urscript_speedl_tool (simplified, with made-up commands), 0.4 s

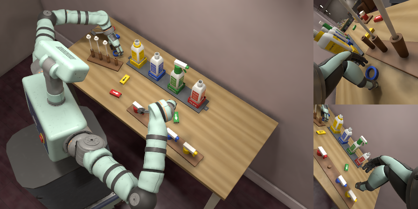R 50 1078 609, 0 100 0, 49 0 87, 40, tips 12 13 105, 20 65 106, 6 66 105. L -230 1361 1188, 0 100 0, -72 0 70, 58, tips 13 -4 105, 20 -74 106, 5 -74 105. Base. Camera 1385, 0 85 52, 100 0 0

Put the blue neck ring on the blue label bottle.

right: speedl(in_tool([0.000, 0.000, 0.000, 0.00, 0.00, 0.00]), a=5)
right: rq_move(127)
right: set_thumb([0.000, 0.000, 0.000])
right: set_index([0.000, 0.000, 0.000])
right: set_middle([0.000, 0.000, 0.000])
left: speedl(in_tool([0.002, 0.002, 0.024, 0.00, 0.00, 0.00]), a=5)
left: rq_move(151)
left: set_thumb([0.000, -0.017, 0.000])
left: set_index([0.000, 0.022, 0.000])
left: set_middle([0.000, 0.024, 0.000])
set_base([0.000, 0.000, 0.000])
